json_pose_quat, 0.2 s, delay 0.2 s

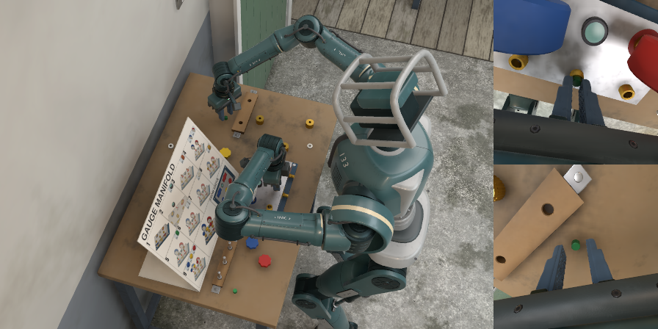R 561 -243 30, 0 1 -100, 50 87 0, 28. L 310 1 74, -12 -1 -99, 9 -100 0, 10. Base. Camera 80 984 1784, 17 -51 -85, -95 -30 -1
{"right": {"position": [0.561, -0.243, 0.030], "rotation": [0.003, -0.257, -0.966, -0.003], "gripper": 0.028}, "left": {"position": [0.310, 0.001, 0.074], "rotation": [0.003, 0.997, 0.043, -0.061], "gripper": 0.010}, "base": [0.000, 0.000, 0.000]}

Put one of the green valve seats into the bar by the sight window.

{"right": {"position": [0.561, -0.243, 0.018]}, "left": {"position": [0.310, 0.002, 0.074], "gripper": 0.000}}
